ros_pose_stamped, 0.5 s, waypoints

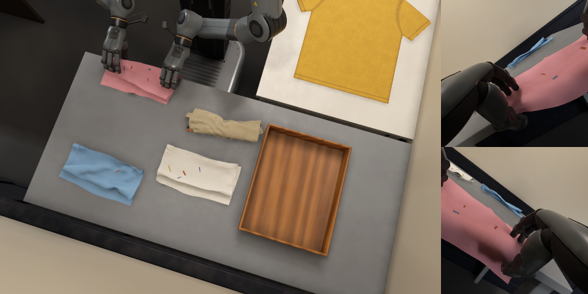R 341 -190 1, 50 6 -86, 86 1 51, 50, tips 17 13 123, 27 80 125, 6 80 124, -16 80 121. L 341 8 1, 51 -6 -86, -86 0 -51, 50, tips 17 -13 124, 27 -80 125, 6 -80 124, -16 -80 121. Base. Camera 762 348 1165, -19 -6 -98, -30 95 0
right_pose: {position: {x: 0.3411, y: -0.1899, z: 0.0013}, orientation: {x: 0.672, y: 0.692, z: 0.206, w: 0.165}}
right_gripper: {position: 0.0505}
right_thumb: {thumb_x: 0.0167, thumb_y: 0.0131, thumb_z: 0.1232}
right_index: {index_x: 0.0265, index_y: 0.0798, index_z: 0.1249}
right_middle: {middle_x: 0.0056, middle_y: 0.0803, middle_z: 0.1244}
right_ring: {ring_x: -0.0156, ring_y: 0.0801, ring_z: 0.1209}
left_pose: {position: {x: 0.3411, y: 0.0085, z: 0.0015}, orientation: {x: -0.676, y: 0.687, z: -0.207, w: 0.166}}
left_gripper: {position: 0.0502}
left_thumb: {thumb_x: 0.0166, thumb_y: -0.0133, thumb_z: 0.1235}
left_index: {index_x: 0.0265, index_y: -0.0797, index_z: 0.1248}
left_middle: {middle_x: 0.0056, middle_y: -0.0804, middle_z: 0.1243}
left_ring: {ring_x: -0.0155, ring_y: -0.0797, ring_z: 0.1208}
base: {forward: 0.0000, left: 0.0000, turn_left: 0.000}

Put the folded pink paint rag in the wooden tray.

right_pose: {position: {x: 0.3459, y: -0.1905, z: 0.0074}, orientation: {x: 0.690, y: 0.704, z: 0.138, w: 0.099}}
right_gripper: {position: 0.0503}
right_thumb: {thumb_x: 0.0168, thumb_y: 0.0132, thumb_z: 0.1233}
right_index: {index_x: 0.0270, index_y: 0.0790, index_z: 0.1252}
right_middle: {middle_x: 0.0056, middle_y: 0.0803, middle_z: 0.1252}
right_ring: {ring_x: -0.0157, ring_y: 0.0797, ring_z: 0.1207}
left_pose: {position: {x: 0.3465, y: 0.0090, z: 0.0073}, orientation: {x: -0.695, y: 0.698, z: -0.140, w: 0.096}}
left_gripper: {position: 0.0508}
left_thumb: {thumb_x: 0.0166, thumb_y: -0.0130, thumb_z: 0.1235}
left_index: {index_x: 0.0261, index_y: -0.0799, index_z: 0.1248}
left_middle: {middle_x: 0.0056, middle_y: -0.0798, middle_z: 0.1246}
left_ring: {ring_x: -0.0151, ring_y: -0.0800, ring_z: 0.1208}
